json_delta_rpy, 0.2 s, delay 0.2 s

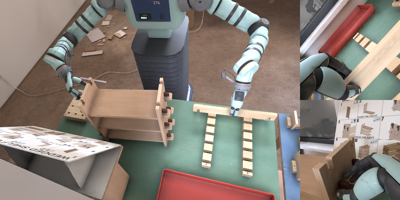R 577 -172 1075, -6 79 -61, 100 9 3, 24, tips 13 23 104, 18 57 105, 2 61 107. L 483 427 902, 0 -1 -100, -100 4 0, 7, tips 13 -30 105, 17 -50 105, 4 -49 105. Base. Camera 991 297 1692, -53 -26 -81, -23 96 -15

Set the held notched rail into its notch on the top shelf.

{"right": {"position": {"x": -2.0, "y": -13.8, "z": 12.8}, "rotation": {"roll": -0.1, "pitch": 0.0, "yaw": 1.5}, "grip": 0.26, "middle": {"middle_x": 0.1, "middle_y": -1.1, "middle_z": -0.1}}, "left": {"position": {"x": -0.3, "y": -19.5, "z": 24.5}, "rotation": {"roll": -0.7, "pitch": 1.6, "yaw": -1.9}, "grip": 0.00}}
